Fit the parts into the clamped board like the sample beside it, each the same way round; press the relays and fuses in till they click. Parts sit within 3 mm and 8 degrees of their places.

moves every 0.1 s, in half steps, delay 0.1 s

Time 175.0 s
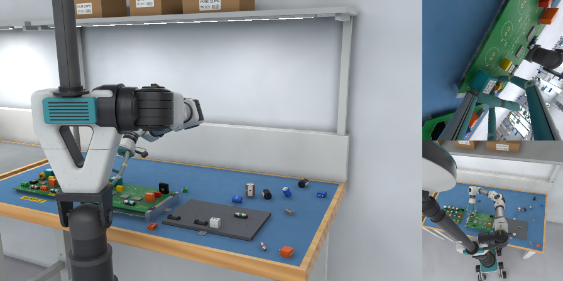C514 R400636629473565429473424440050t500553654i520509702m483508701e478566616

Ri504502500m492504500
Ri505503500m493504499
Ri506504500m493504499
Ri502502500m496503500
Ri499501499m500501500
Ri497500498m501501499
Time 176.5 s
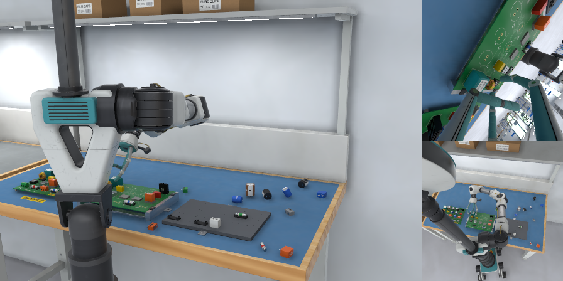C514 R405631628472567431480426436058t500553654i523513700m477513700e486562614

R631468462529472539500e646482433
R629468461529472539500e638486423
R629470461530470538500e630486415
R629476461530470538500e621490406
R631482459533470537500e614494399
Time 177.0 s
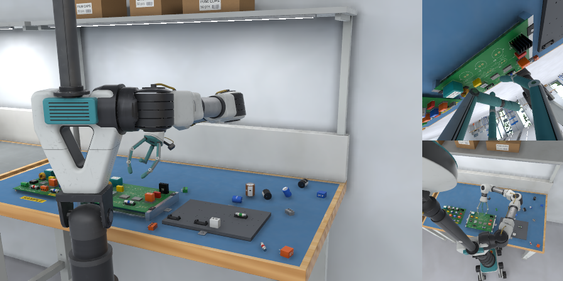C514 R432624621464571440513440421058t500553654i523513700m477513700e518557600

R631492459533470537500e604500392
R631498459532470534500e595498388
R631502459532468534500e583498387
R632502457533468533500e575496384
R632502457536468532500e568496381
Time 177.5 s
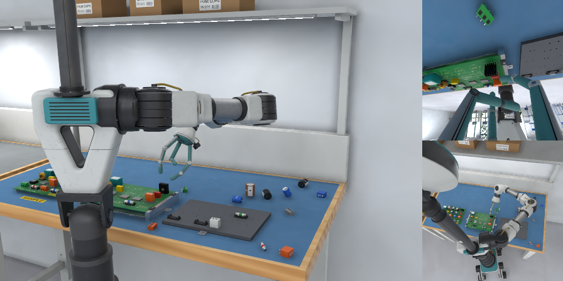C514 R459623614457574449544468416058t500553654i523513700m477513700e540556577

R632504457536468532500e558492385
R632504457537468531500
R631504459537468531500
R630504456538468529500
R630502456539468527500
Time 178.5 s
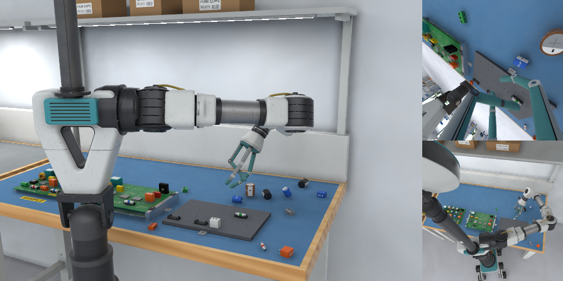C514 R515625598442575468577536447058t500553654i523513700m477513700e557552534

R631506455543470522500
R631506455544470521500
R633506456544468521500
R629504458543470518500
R623506459542470517500
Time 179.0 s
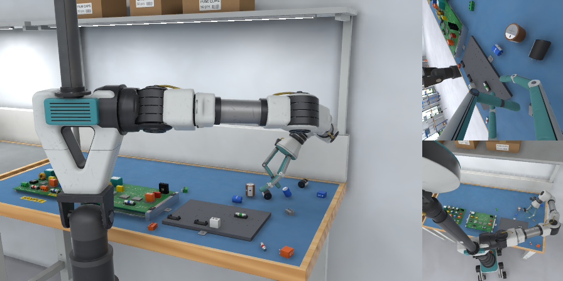C514 R543627590436573478577561479058t500553654i523513700m477513700e558550525

R606506464537474513500
R588508468532478510500
R563512476524484507500
R544518482517490504500
R522514489510494502500
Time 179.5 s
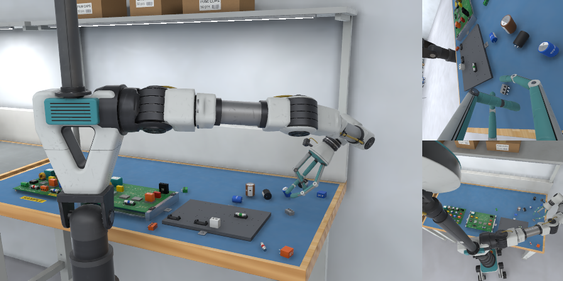C514 R566629584431571485571570509058t500553654i523513700m477513700e557552528

hold
R499500497
hold
hold
hold
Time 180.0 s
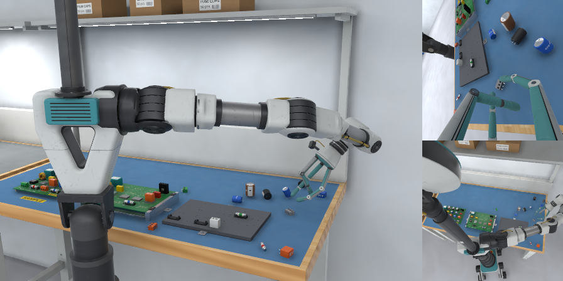C514 R569631583431571486569571514058t500553654i523513700m477513700e557554530

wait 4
R495496497
hold
hold
hold
Ri502502500m498501500
hold
Rm499501500
hold
hold
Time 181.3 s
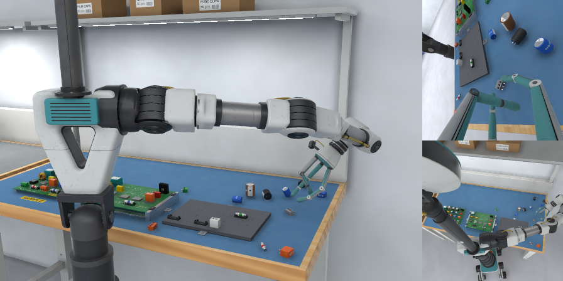C514 R569631583431571486569571514061t500553654i525515700m475514700e557554530

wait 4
R489482495505498486500
R480472491511496471500
R469472486520494450500
R461486483525492439500e490442359
R455496484529490430500e480454360
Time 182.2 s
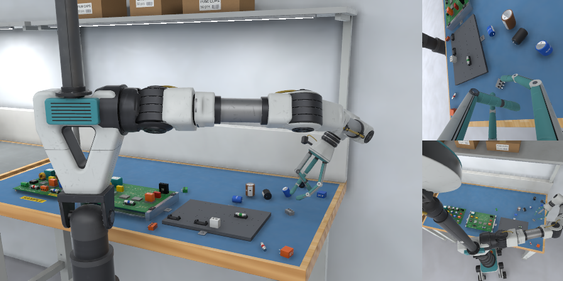C514 R567629581445583490581556520061t500553654i525515700m475514700e558547519

R454506485529490427500
R453510484528490425500
R451512483525488425500
R451514486524488424500
R453516487522488426500
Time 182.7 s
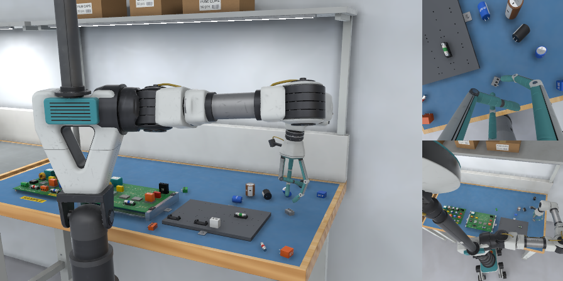C514 R562633579497600505595501532061t500553654i525515700m475514700e552537491

R459516489520488433500e484484470
R465514490515490443500
R475514495513492453500
R481516496509494462500
R487512498506496477500
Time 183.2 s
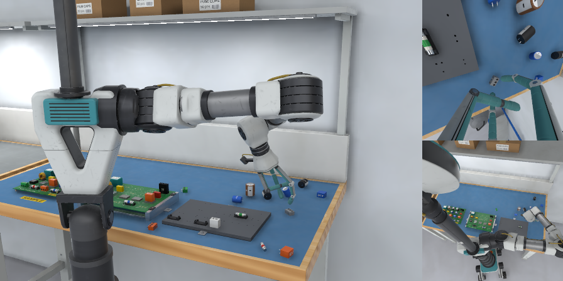C514 R558636578539590519582457536061t500553654i525515700m475514700e549533485

R493504500504498488500
R497500498501500496500
hold
hold
hold
hold
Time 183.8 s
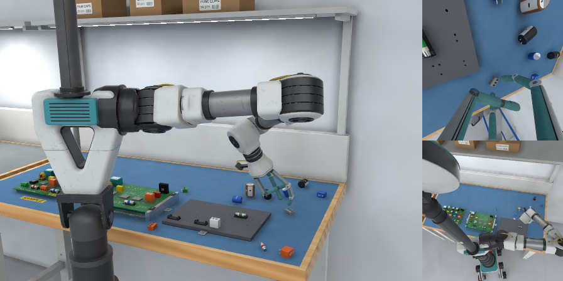C514 R557637578546587521578450536061t500553654i525515700m475514700e550534487

hold
hold
R499498502
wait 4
R503508499500502500500
R510520500500504500500
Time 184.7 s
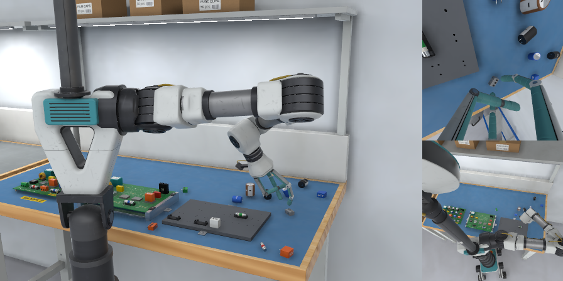C514 R557637578545587521579450536061t500553654i525515700m475514700e550534487

R517528500500506500500
R519530501
R516526499500504500500
R508524498
R503520499
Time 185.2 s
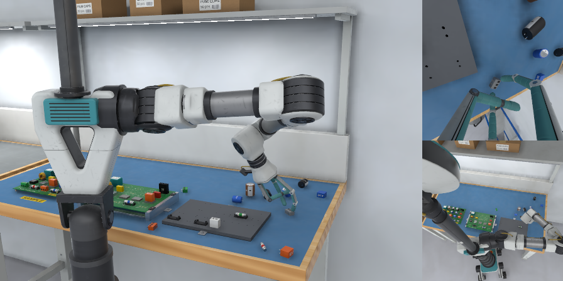C514 R561643578546587519580450534061t500553654i525515700m475514700e551535490

R500516500
hold
hold
hold
hold
hold
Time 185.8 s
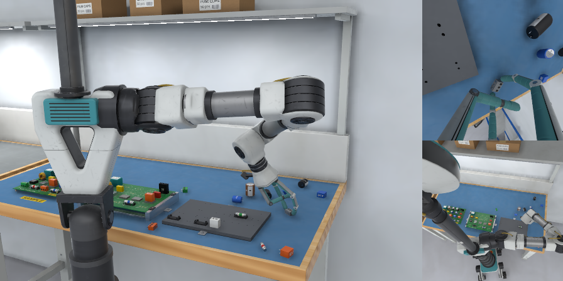C514 R561646578546587519580450534061t500553654i525515700m475514700e552536492

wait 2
R498498499i495497501m505497501
hold
Ri494496500m506497500
Ri493496499m507496499
Ri493496499m507496499
Ri493497499m507497499
hold
Rm507499499
hold
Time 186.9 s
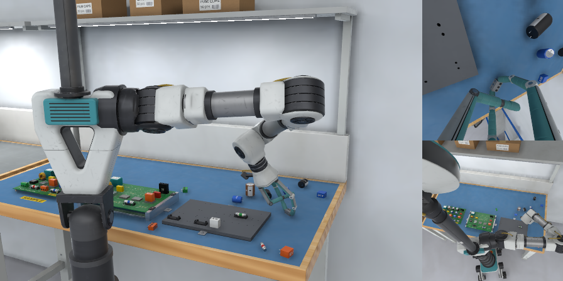C514 R561646578546587519580450534052t500553654i520510701m481510701e552536492

hold
R497492501
R497482501503502499500
R496470502512512504500e489500473
R494464505523524509500
R492470509536538518500
R491480513548550526500
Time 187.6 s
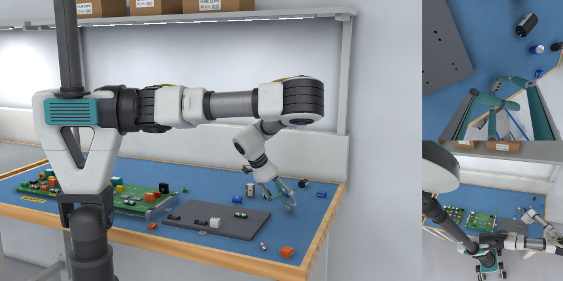C514 R561642579545586522584450523052t500553654i520509701m481510701e551535489

R491486513554556530500
R493488514555560533500e473518440
R490488515554558538500e471526441
R491490516553558539500e471528441
R493490514554558542500e467534443
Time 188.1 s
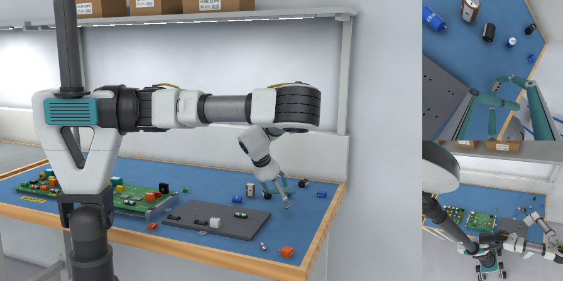C514 R559639583537585538592473470052t500553654i520509701m481510701e546538477

R493490514551558545500e467534446
R494488513550556547500e464538446
R494488513549556549500e464544451
R494490513547554552500e463548452
R494492513546552554500e465550459
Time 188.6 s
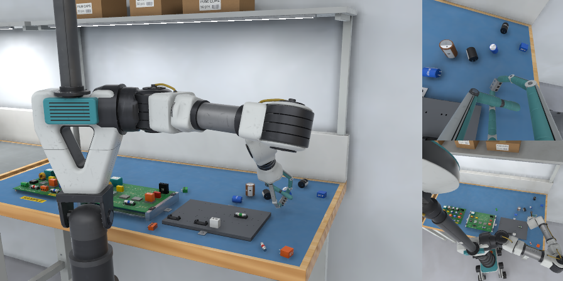C514 R558637587529579554572520433052t500553654i520509701m481510701e539546466

R496492512544552555500
R496492512545550558500
R496492512544548560500
R498494510541546560500
R498498510534540556500e489506488
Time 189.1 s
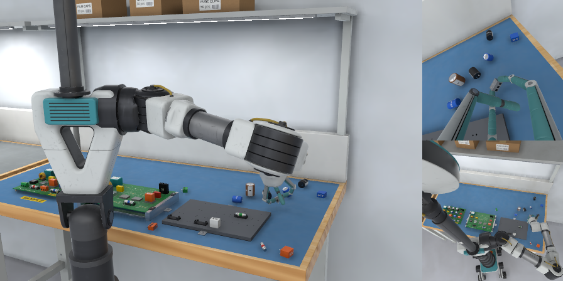C514 R556635591521569569526564428052t500553654i520509701m481510701e531555457

R499502509529532547500e500494500
R497512508521524536500e507492505
R495520507516518526500
R497518505509510516500
hold
